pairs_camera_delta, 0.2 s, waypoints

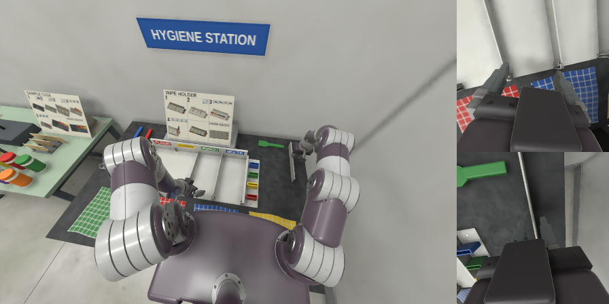R 418 21 938, 4 41 91, 99 13 -10, 31. L -175 188 794, 24 22 95, 85 42 -31, 94. Base. Camera 873, 0 -58 -82

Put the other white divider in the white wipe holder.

R: position x=+0 y=+5 z=+19 grip=-3 | L: position x=+0 y=+0 z=+0 rotation rx=+0.0 ry=+0.0 rz=-0.1 | base forward=+0 left=+0 turn_left=+0.0
